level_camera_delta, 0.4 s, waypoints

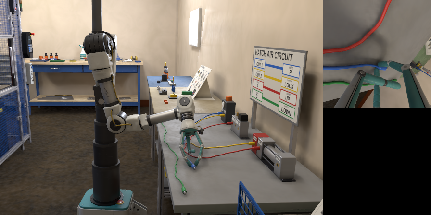R 139 537 1218, 7 75 -66, 9 -67 -74, 36, tips 0 53 154, 9 4 199, -9 4 200. Base. Camera 545, 0 23 97, 100 -1 0

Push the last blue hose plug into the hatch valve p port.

R500500500500500500503t500500499i478493493m523492492 B500500500
